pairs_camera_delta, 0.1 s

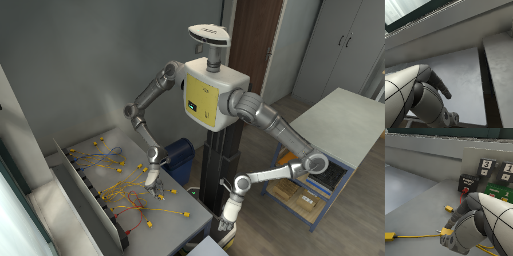R -172 368 1272, 38 87 32, -54 49 -68, 4, tips 16 37 134, 17 64 135, 7 49 67, -11 46 60. L 135 452 1114, -21 74 64, 30 -57 76, 18, tips 15 -27 135, 16 -75 136, 7 -47 80, -11 -43 72. Base. Camera 1146, 4 -79 -61

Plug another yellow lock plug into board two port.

R: position x=-21 y=-2 z=-1 rotation rx=-0.4 ry=+7.9 rz=+6.1 grip=-4 thumb thumb_x=+4 thumb_y=+33 thumb_z=-15 index index_x=+6 index_y=-32 index_z=-16 middle middle_x=+0 middle_y=+0 middle_z=+0 ring ring_x=+0 ring_y=+0 ring_z=+0 | L: position x=+0 y=+0 z=+0 rotation rx=+0.0 ry=+0.0 rz=-0.1 grip=-1 thumb thumb_x=+0 thumb_y=+0 thumb_z=+0 index index_x=+0 index_y=+0 index_z=+0 middle middle_x=+0 middle_y=+0 middle_z=+0 ring ring_x=+0 ring_y=+0 ring_z=+0 | base forward=+0 left=+0 turn_left=+0.0
